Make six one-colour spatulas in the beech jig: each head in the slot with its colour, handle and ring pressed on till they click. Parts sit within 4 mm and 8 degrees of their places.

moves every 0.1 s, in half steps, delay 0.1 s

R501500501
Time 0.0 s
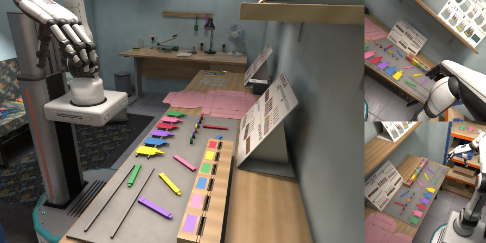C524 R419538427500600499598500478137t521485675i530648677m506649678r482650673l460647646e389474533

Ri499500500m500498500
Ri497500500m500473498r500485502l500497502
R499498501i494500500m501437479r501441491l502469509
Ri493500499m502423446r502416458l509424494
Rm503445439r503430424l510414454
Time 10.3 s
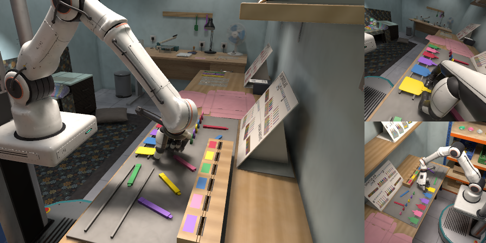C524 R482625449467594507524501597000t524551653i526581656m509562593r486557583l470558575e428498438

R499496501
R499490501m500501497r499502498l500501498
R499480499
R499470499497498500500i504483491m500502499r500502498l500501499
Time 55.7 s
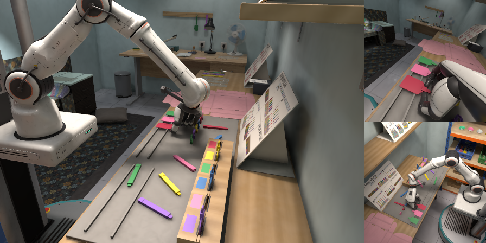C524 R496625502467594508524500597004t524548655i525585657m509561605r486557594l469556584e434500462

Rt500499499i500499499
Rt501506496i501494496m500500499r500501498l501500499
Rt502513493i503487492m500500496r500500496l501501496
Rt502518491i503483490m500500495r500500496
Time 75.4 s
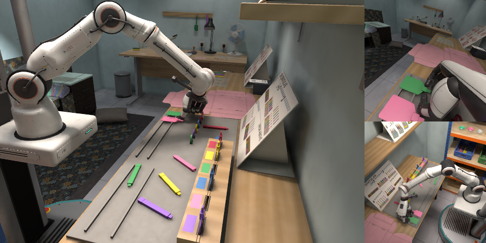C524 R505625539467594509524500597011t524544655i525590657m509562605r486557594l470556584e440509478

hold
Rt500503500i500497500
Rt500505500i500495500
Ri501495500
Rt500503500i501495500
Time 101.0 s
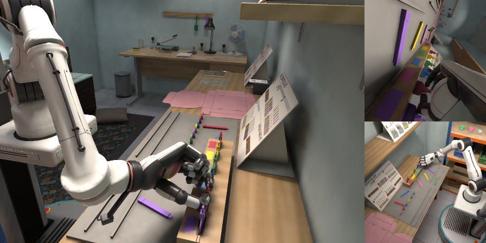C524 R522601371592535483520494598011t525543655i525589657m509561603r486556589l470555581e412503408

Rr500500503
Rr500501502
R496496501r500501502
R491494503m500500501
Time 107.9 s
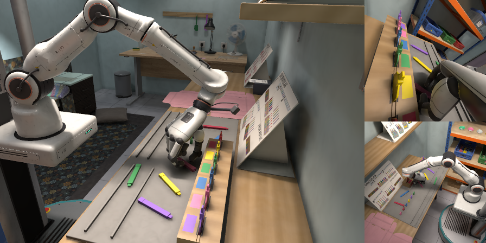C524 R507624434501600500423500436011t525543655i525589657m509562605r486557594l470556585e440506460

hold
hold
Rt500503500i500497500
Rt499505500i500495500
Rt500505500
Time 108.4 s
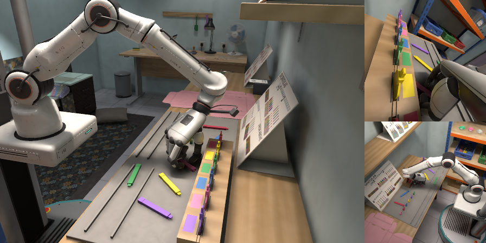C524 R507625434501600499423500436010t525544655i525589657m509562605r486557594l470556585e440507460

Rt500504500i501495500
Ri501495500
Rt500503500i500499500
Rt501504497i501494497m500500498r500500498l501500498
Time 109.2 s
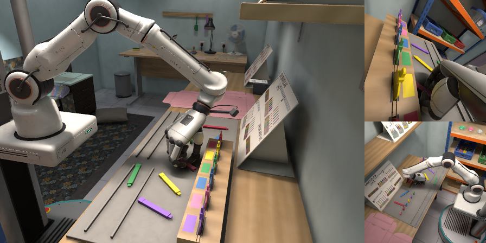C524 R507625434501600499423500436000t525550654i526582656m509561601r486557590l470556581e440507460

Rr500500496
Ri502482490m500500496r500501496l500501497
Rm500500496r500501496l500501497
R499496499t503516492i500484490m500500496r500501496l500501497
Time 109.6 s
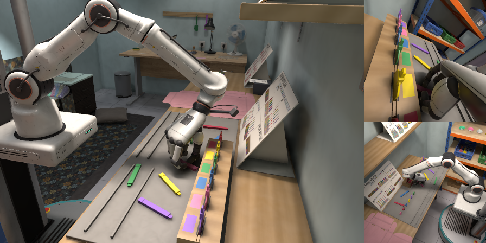C524 R507625434501600499423500436000t524551654i529581657m509561596r486557586l470557577e440507460

R499494499t503516492i503484491m500501496r499501496l500501497
R499486499t503515493i503485492l500501497
R499476499t503514493i503486492m500502498r499502498
R499460496504504499500i503487492m500502498
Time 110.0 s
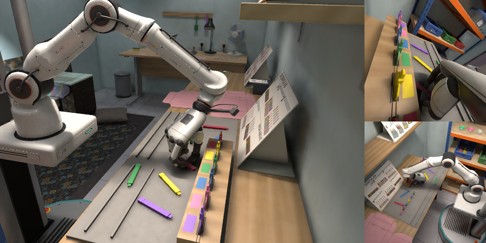C524 R507624434501600499423500436000t524550655i526581657m509562591r486558581l469559573e440506460

R500448489510508496500r500502499
R501432477516520491500t502513494i502487493r500502499
R500424465525530485500
R499424458532536481500t502514493
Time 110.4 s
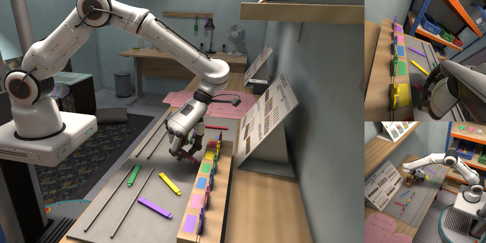C524 R508613432505600506419507442002t525550655i526581657m509564589r486560580l469559572e435501457

R500432456535536479500
R502438455536538477500
R502442452536538477500
R500448450536536477500
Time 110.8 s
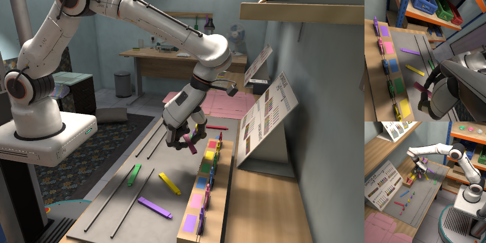C524 R510596422528592528409535476002t525550655i526581657m509564589r486561579l469559572e424493443

R500450450536538474500
R500456453536538474500
R500460453538538476500
R500468453538536476500
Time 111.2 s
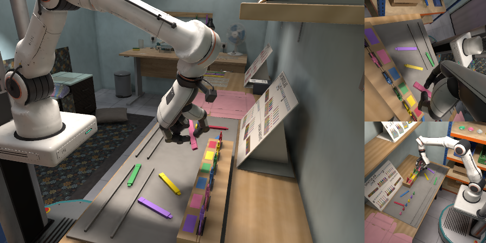C524 R511586414550578538415551509002t525550655i526581657m509564589r486561579l469559572e418491436

R500472453539536474500
R502476455539538474500
R502480455538538476500
R503482456538536476500
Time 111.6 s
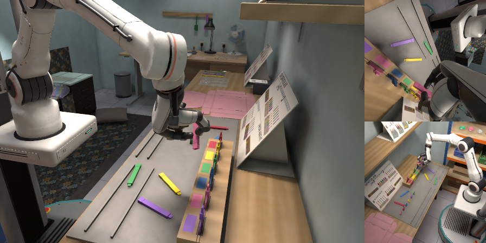C524 R513578404574555540432557547002t525550655i526581657m509564589r486561579l469559572e412490428

R501484458538536476500
R503490459538538476500
R503496459538538476500
R504502458539540477500
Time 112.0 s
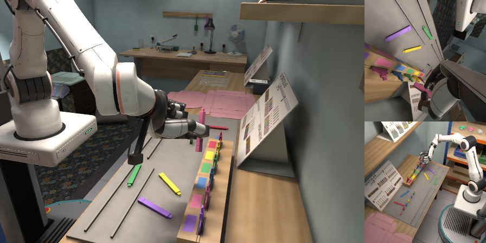C524 R516573392592528526463546581002t525550655i526581657m509564589r486561579l469559572e407492420

R506506459538540479500
R507514461536540480500
R507520461536540480500
R507526463533538483500
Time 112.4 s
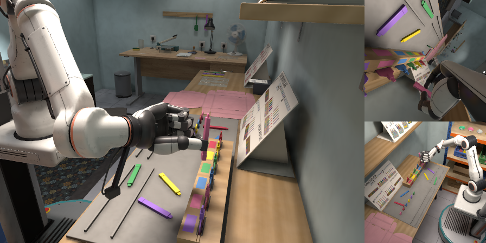C524 R518574381600509502496524597002t525550655i526581657m509564589r486561579l469559572e406495414

R507532466530536485500
R505530473522530488500
R502526482514522492500
R502518493507512496500
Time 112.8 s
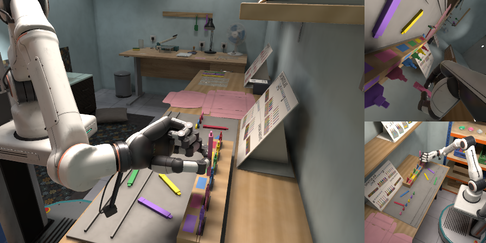C524 R520579373598501481519504598002t525550655i526581657m509564589r486561579l469559572e408498411

R500514500
hold
hold
R498500504
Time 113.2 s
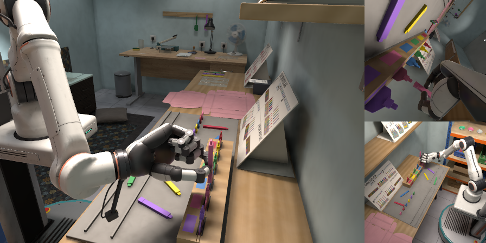C524 R520582371597500476524501597002t525550655i526581657m509564589r486561579l469559572e409500410

hold
hold
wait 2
R498498504
hold
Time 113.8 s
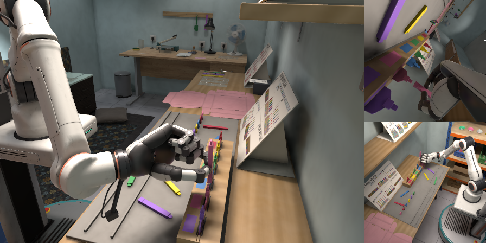C524 R520582372597500476524501597002t525550655i526581657m509564589r486561579l469559572e409500410

hold
hold
R499500501499502501500
R499502501497502506500
R497504503496500507500
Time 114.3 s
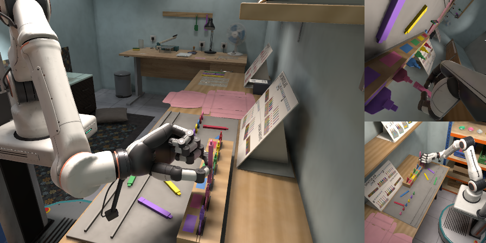C524 R520583372597501475525502597002t525550655i526581657m509564589r486561579l469559572e409499410

R497502503494500505500
R497502503496500504500
hold
hold
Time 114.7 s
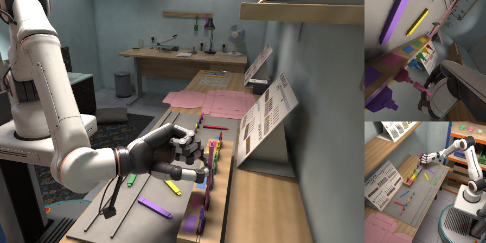C524 R520583372597504475524506597002t525550655i526581657m509564589r486561579l469559572e408498412

hold
Rt501514494
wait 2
R497500500
R497504497
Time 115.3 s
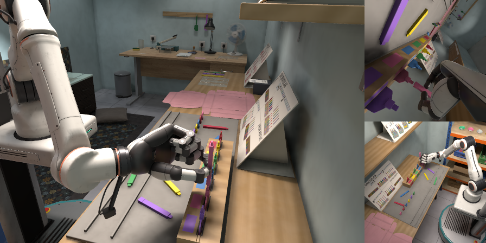C524 R520584372597504475524506597002t525550655i526581657m509564589r486561579l469559572e408498412

R499508499t501513494
R499508501i503488493
R499504501
Ri502488493
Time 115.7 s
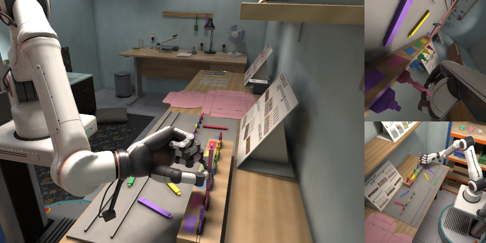C524 R520586372597504475524506597002t525550655i527581657m509564589r486561579l469559572e409499410

hold
hold
hold
R497504503
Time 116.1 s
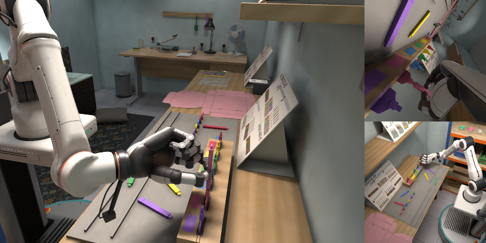C524 R520586371597504475524506597002t525550655i526581657m509564589r486561579l469559572e409499410

R497508503
R499510501t501514493i502487492
R499510501
R499510501
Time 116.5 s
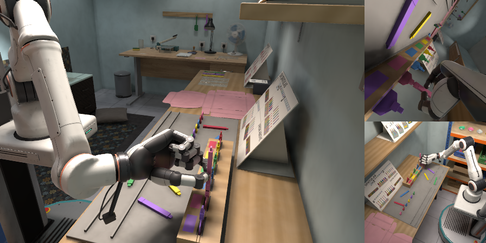C524 R520587372597504475524506597002t525550655i526581657m509564589r486561579l469559572e409500410

R499506501
Rt502514493i503486492
hold
hold
R497498503
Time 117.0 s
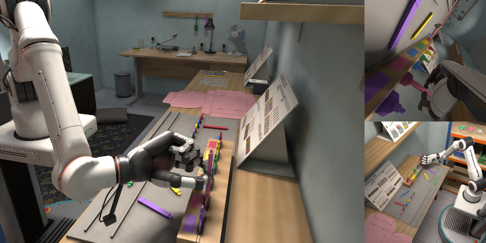C524 R520588371597504475524506597002t524550655i526581657m509564589r486561579l469559572e410501409

R497492503
R499490501
hold
hold
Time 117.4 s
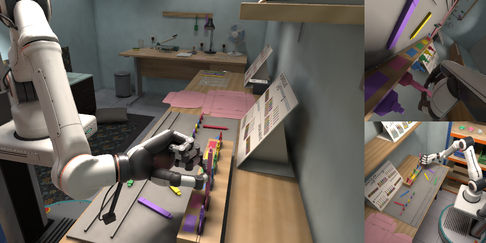C524 R520587372597504475524506597002t525550655i526581657m509564589r486561579l469559572e409500410

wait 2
R497500500501502499500
R499502499504502499500
R500504500
R499502501
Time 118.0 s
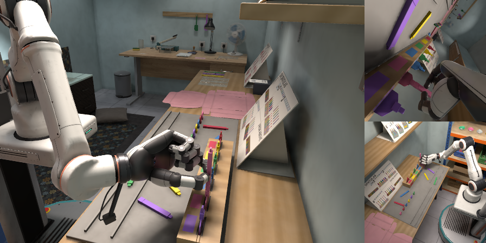C524 R520588371597504475525504597002t525550655i526581657m509564589r486561579l469559572e409500409

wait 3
Rt502511495i502489494
Rt501504498i501496498
Rt500499500i500501500
Rt500498500
Rt500498500i500502500
Rt500498500i500502500
Rt500497500i499504500
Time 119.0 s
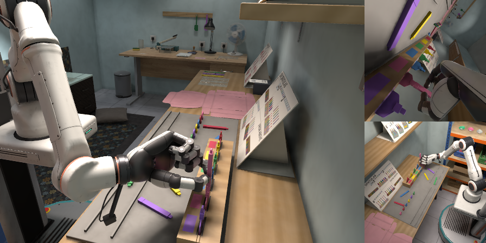C524 R520588371597504475525504597005t525547655i526583657m509564589r486561579l469559572e410501409

Rm500499502r500499501l500499501
Rt500499500m500499508r500498506l500498505
Rm500497510r500498505
Rm500498510r500498509l501498508
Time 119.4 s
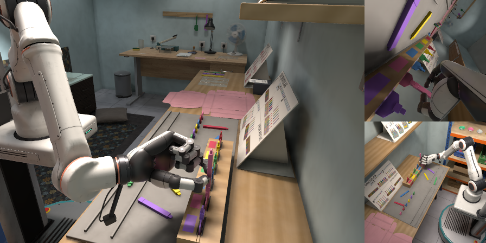C524 R520588371597504475525504597009t524545655i525587657m509563592r486560581l469558574e410501409

Rm499500508l501499505
Rm500500503r500499507l500500504
Rm500500503r500500503l500500502
Rm500500503r500500503l501500502
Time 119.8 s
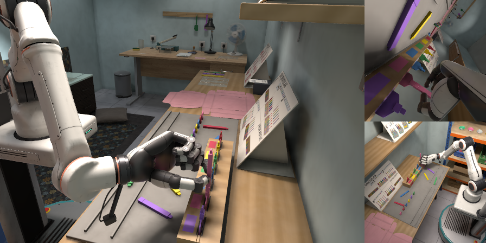C524 R520588371597504475525504597008t524545655i525587657m509561603r486557591l469556581e410501409

Rt500498500i500502500l501500502
R496498501l501500502
R491496503500498500500l500499501
R483494505
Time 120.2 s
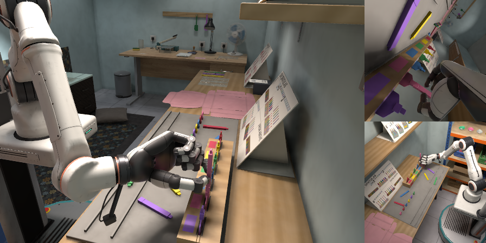C524 R520588371597504475525504597010t524544655i525589657m509561606r486557594l470556584e409500409

R474494508499498501500
R467494509486494505500
R464494509473488509500
R466494507461482514500
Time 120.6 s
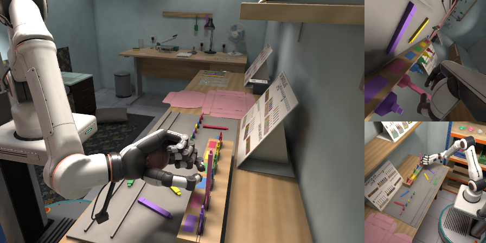C524 R515587372597505477523508597011t524544655i525589657m509561606r486557594l469555584e407498410

R470498506454478518500
R477500502450476519500
R483502502451476518500
R487500501450476519500
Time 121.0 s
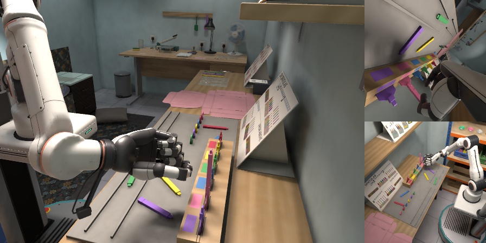C524 R508588374599510489505541591011t524544655i525589657m509561606r486557594l469555584e402492415

R490500501450476519500
R491500503450476517500
R493502501453476517500
R493502501451476518500
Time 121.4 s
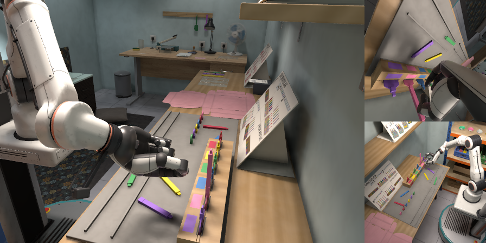C524 R506589375598521502483571568011t524544655i525589657m509561606r486557594l469555584e400487422

R493500501450474517500
R491500503451474515500
R493502501453474514500
R494502503453472514500
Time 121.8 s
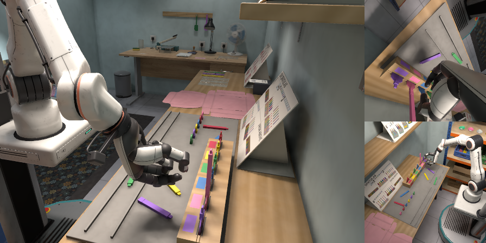C524 R504590375592536512462588527011t524544655i525589657m509561606r486557594l469555584e398483431

R493502504453472514500
R493502504454472513500
R493504504454470513500
R493504504454470513500
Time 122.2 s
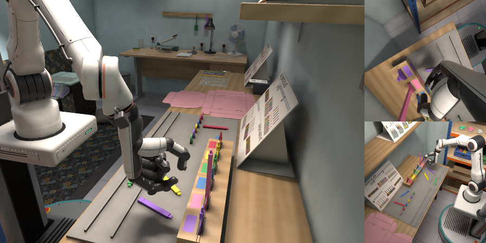C524 R502592376585549517453587485011t524544655i525589657m509561606r486557594l469555584e396480437

R493504504454468510500
R491504505456466508500
R490504504457464510500
R491504505457464510500
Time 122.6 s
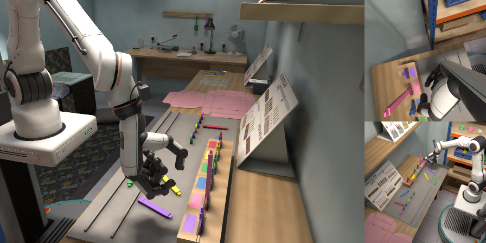C524 R500593376578560519455574450011t524544655i525589657m509561606r486557594l469555584e394479441

R493506504460464507500
R491506505460460507500
R490506504462460506500
R490506504463458504500
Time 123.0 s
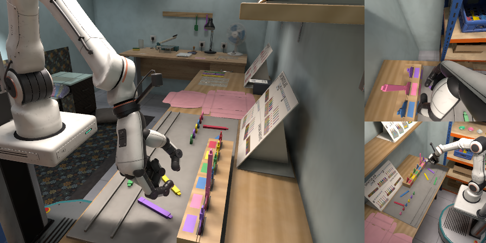C524 R498595377567571520471550419011t524544655i525589657m509561606r486557594l469555584e392478445

R490508504465456503500
R490506504467456503500
R489506502467456503500
R489506502469462502500
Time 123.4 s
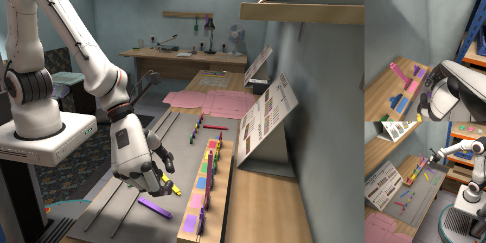C524 R496597378558579521501525403011t524544655i525589657m509561606r486557594l469555584e390477446

R489506502474464502500
R490504501474464502500
R489504502473460500500
R490506504470454500500
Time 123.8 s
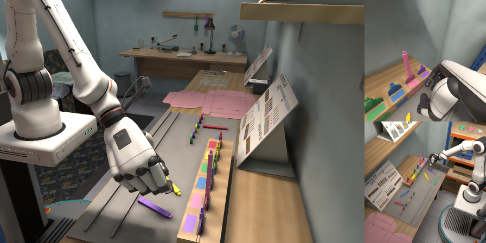C524 R494599378550585519530504405011t524544655i525589657m509561606r486557594l469555584e389477446

R488508505472452502500
R490508504473452500500
R488508505476450501500
R487510504479450501500
